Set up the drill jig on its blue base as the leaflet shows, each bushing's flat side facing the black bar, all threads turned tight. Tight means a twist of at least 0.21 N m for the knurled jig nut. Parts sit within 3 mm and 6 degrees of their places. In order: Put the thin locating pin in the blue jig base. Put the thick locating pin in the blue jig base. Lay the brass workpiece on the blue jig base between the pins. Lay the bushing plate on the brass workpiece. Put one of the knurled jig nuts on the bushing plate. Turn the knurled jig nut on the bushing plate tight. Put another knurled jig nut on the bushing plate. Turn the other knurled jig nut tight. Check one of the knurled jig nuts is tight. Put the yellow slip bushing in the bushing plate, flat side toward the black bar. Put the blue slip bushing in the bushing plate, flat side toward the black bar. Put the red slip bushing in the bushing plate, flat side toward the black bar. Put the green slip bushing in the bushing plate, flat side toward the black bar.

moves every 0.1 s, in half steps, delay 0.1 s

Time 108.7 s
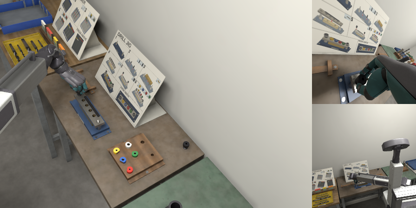C546 R430749501500600501590501456022t516528622i524565623m506565622r492529564l483531556e399695485

R502500500498614500500
R500500500498596500500
R500500500498554500500t501508498i499495499m500498499r500500499
R502500500498492502500t501501500i500499500m500499500r500500499l500500501
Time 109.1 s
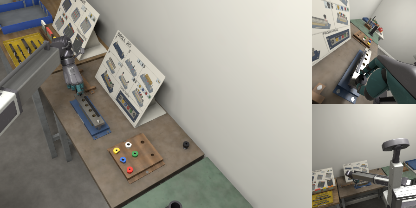C546 R430749501500600500545500411023t515527622i524564623m506565622r492529564l483531556e409695500

R502500498500440502500t501499500i500501500m500501500r499500500l499500500
R502500498500404500500r499500500l501500500
R502500500500388500500t499499500i500501500m500501500r501500500l501500500
R502500500500382500500m500501500r501500500
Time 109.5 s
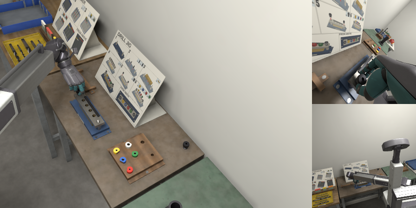C546 R429750501499600499586500449026t516526622i524567623m506566622r492529564l483531556e400695488

R502498500502380500500t500496500i500504500m500504500l500500501
R502498500502380500500i499504500m500504500r499500500
R504498499502382500500t500498500i499504499m500502500
R504498497502380500500i500504499m500501500r499500503l500500506
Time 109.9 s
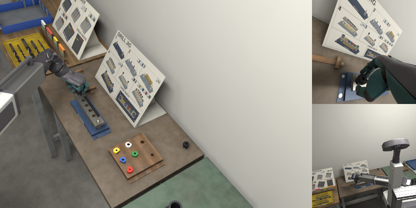C546 R429750501499600498596502529034t516522622i523571624m506570622r492529565l483531557e400694466

R504498497504382499500i500502500m500501501r500499506l500500509
R504498499504388501500t499501500r500502509l500501510
R504498499504390501500i500499500r500502506l500501505
R506496499504392499500m501501500r499502505
